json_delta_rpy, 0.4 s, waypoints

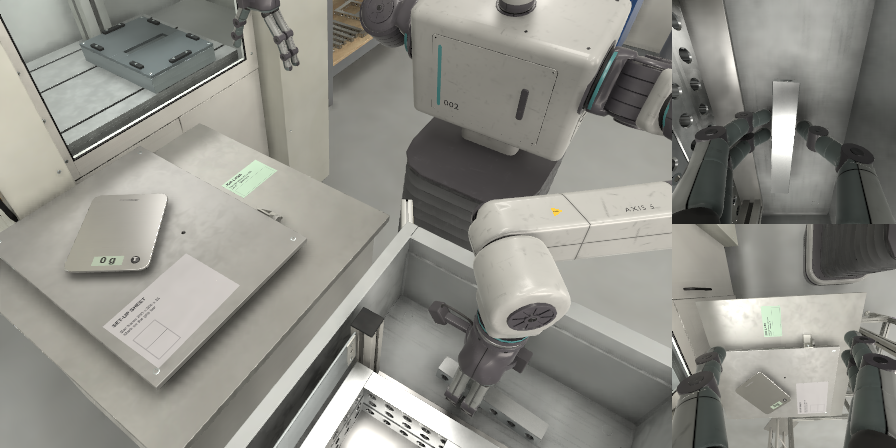R 334 -419 1053, 0 0 -100, 0 100 0, 126, tips 0 -75 146, 12 74 147, -12 74 147. L 665 231 905, -4 0 -100, -100 7 4, 28, tips 0 23 145, 12 -22 147, -12 -22 147. Camera 1008 244 1529, -56 -40 -73, -58 81 0

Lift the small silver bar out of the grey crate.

{"right": {"position": {"x": 0.0, "y": 0.1, "z": -0.1}}, "left": {"position": {"x": 0.0, "y": 0.0, "z": 0.1}, "grip": 0.05, "thumb": {"thumb_x": 0.0, "thumb_y": -7.4, "thumb_z": -1.9}, "index": {"index_x": 0.0, "index_y": 6.6, "index_z": -1.7}, "middle": {"middle_x": 0.0, "middle_y": 6.5, "middle_z": -1.7}}}
